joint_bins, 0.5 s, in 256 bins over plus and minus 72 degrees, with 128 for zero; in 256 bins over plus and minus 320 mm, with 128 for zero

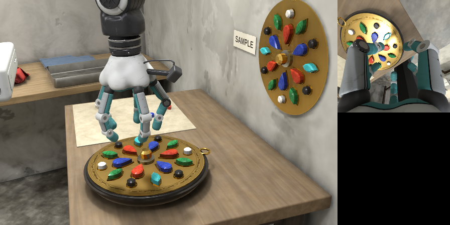R joints 41 18 122 1 40 147, 393 -286 180, 1 0 -100, -99 15 -1, 77, tips 0 -47 146, 44 -14 146, 27 38 146, -27 38 146, -44 -14 146. Torso joints 748. Base. Camera 258 -916 470, 30 88 -38, 94 -33 -3

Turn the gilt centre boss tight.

130 129 127 127 129 132 128 128 128 128 128 128 128 128 128 128 128 128 128 128 128 128 128 128 128 128
